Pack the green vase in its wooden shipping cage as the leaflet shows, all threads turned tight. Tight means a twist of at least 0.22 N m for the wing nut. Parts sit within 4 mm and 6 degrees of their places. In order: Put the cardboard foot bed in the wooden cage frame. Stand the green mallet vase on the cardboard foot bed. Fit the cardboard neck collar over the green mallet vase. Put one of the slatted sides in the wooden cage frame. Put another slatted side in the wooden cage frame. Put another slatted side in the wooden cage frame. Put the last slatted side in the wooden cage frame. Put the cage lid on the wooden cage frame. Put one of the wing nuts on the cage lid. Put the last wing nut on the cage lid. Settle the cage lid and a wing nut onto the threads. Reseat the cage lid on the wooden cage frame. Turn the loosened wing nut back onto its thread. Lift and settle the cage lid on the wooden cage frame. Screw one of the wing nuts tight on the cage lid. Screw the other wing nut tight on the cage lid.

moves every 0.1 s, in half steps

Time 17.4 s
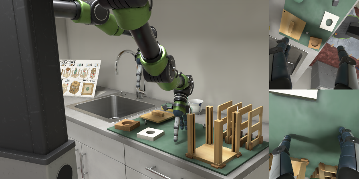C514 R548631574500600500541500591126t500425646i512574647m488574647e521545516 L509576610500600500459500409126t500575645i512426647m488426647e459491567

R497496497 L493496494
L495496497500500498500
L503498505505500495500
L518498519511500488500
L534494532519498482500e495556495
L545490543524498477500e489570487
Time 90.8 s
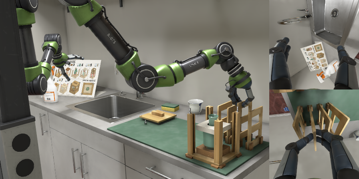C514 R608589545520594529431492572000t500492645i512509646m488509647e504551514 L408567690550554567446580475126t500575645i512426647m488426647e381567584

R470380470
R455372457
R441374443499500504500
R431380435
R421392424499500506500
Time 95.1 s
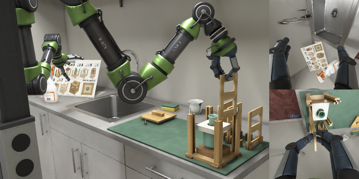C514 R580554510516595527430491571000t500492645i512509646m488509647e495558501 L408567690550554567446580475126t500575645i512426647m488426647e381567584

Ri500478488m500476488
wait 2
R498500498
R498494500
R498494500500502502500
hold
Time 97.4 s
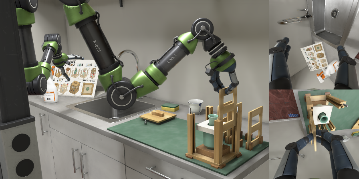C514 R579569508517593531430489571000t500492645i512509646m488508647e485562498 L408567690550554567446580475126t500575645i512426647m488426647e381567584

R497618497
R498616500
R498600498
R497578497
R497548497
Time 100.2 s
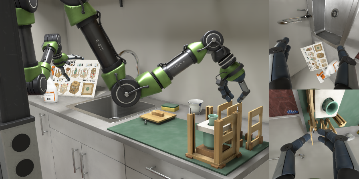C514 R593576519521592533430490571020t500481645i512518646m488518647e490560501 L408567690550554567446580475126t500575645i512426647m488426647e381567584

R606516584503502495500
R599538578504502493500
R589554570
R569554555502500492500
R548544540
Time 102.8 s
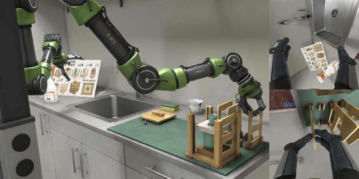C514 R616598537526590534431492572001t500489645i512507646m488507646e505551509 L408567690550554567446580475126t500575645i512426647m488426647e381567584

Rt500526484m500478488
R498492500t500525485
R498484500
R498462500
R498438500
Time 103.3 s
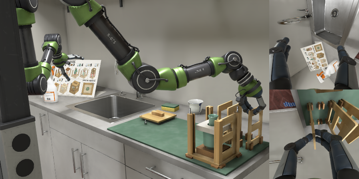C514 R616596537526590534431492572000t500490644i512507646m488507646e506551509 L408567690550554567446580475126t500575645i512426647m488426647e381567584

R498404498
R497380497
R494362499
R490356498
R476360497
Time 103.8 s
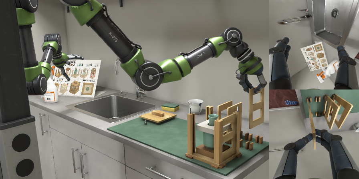C514 R616572537526590534431493572000t500491644i512507646m488507646e509548510 L408567690550554567446580475126t500575645i512426647m488426647e381567584

R459370493500500502500
R429386488
R404404482499500504500
R380424478
R368442476499498506500
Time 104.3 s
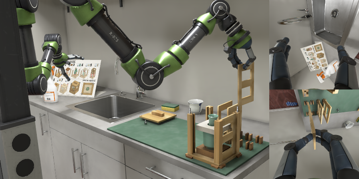C514 R601548534526591534431492572000t500491644i512507646m488507646e508549510 L408567690550554567446580475126t500575645i512426647m488426647e381567584

R360468474497498505500
R358490474
R366512477497500505500
R380526478
R407532483
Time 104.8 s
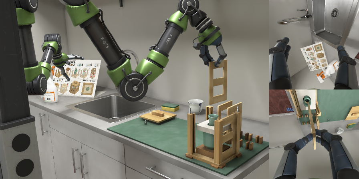C514 R572546529523592532431492572000t500491644i512507646m488507646e493558508 L408567690550554567446580475126t500575645i512426647m488426647e381567584

R437532488
R465524492
R484516496
R496508499500500502500
Rt500524487m500477488
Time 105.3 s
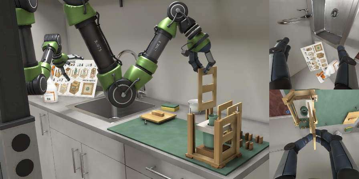C514 R564551528522592532431491572000t500491644i512507646m488507646e484562506 L408567690550554567446580475126t500575645i512426647m488426647e381567584

hold
hold
R497498497
hold
hold
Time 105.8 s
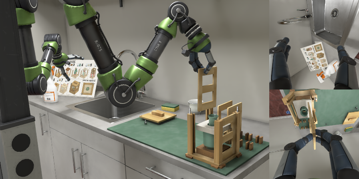C514 R564551528522592532431491572000t500490644i512507646m488507646e485562506 L408567690550554567446580475126t500575645i512426647m488426647e381567584

hold
R497500497
hold
hold
R498498498
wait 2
R495498505
R489498512500498500500
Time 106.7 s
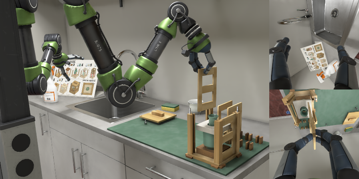C514 R564551528522592532431491572000t500490644i512507646m488507646e484562506 L408567690550554567446580475126t500575645i512426647m488426647e381567584

R481496522
R475496527500496500500
R475496527
R481498522
R487500511i500478488m500477487
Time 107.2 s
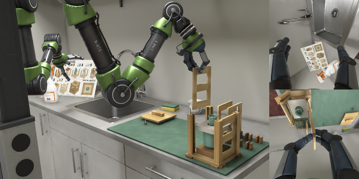C514 R560551533521592532430491571000t500490644i512507646m488507646e483562507 L408567690550554567446580475126t500575645i512426647m488426647e381567584

R495502505
R498504500
R498504498
R498504498
R498504498
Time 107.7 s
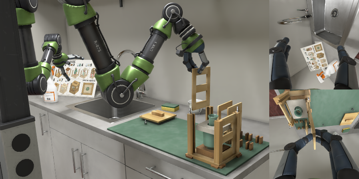C514 R560552534521592532430491571000t500490644i512507646m488507646e482562507 L408567690550554567446580475126t500575645i512426647m488426647e381567584

R498508498
R498510498
R498508498
R498504498
hold
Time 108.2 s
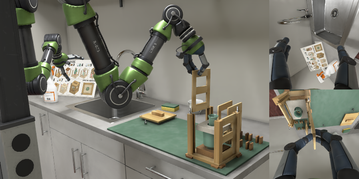C514 R560553534521592532430491571000t500490644i512507646m488507646e480563507 L408567690550554567446580475126t500575645i512426647m488426647e381567584

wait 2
R502502500
R503506503
R503508503
R502508502
R498510500
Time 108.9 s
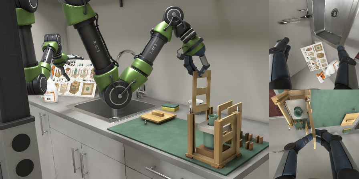C514 R560555534521592532430491571000t500490644i512507646m488507646e480563507 L408567690550554567446580475126t500575645i512426647m488426647e381567584

R497510497
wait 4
Rt500523488
hold
R500500500
hold
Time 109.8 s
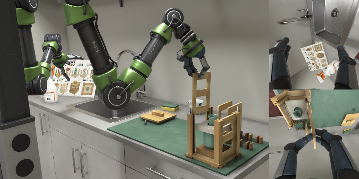C514 R560556534521592532430491571000t500490644i512507646m488507646e479563506 L408567690550554567446580475126t500575645i512426647m488426647e381567584

hold
hold
R497502495503500497500
R494506492505500497500
R491518488507500495500
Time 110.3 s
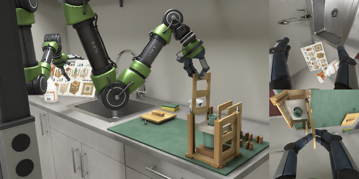C514 R560557534522592533430491571000t500490644i512507646m488507646e478564505 L408567690550554567446580475126t500575645i512426647m488426647e381567584

R487528485510500494500
R488548483510500492500
R489566485510500492500
R492590488
R494608492505500497500
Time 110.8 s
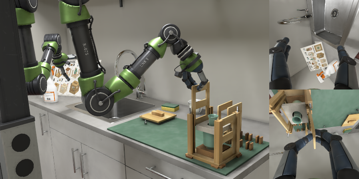C514 R558570531525589539429490570000t500490644i512507646m488507646e465566500 L408567690550554567446580475126t500575645i512426647m488426647e381567584

R497620497
R497620497
R498604498
R497584497
R498554498
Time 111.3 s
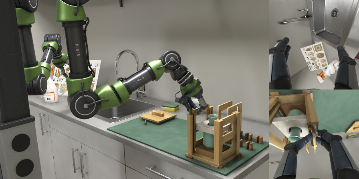C514 R558593531526588539429489570000t500490644i512507646m488507646e453567496 L408567690550554567446580475126t500575645i512426647m488426647e381567584

R498532498
hold
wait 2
Rt500518491i500483491m500482490
Rt500506497i500494497m500493497
Rt500499500i500501500m500501500
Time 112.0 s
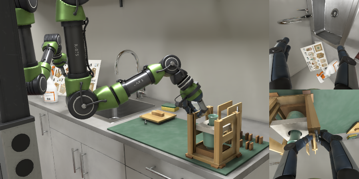C514 R558595531526588539429490570001t500489644i512507646m488507646e452567496 L408567690550554567446580475126t500575645i512426647m488426647e381567584

Rt500498500i500502500m500502500
Rt500497500i500503500m500503500
Rt500496500i500504500m500504500
Rt500493500i500507500m500508500
Rt500495501
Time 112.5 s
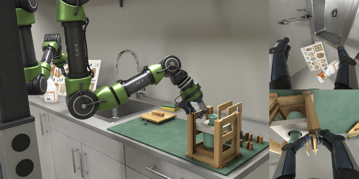C514 R558596531526588539429490570014t500483644i512513646m488514646e452567496 L408567690550554567446580475126t500575645i512426647m488426647e381567584

R498492500t500498501
R498478500m500502500
R500458500502502500500
R504438501508506502500
R509428504516514502500t500499500i500502500m500501500
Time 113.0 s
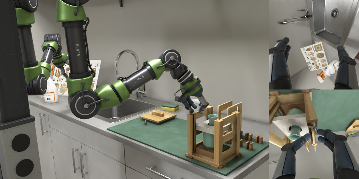C514 R559588531527587541431488571018t500482645i512516646m488517646e454567496 L408567690550554567446580475126t500575645i512426647m488426647e381567584

R519430508530526503500
R526444512542540504500
R533460518554550506500
R538474521562556508500
R542482524565558511500
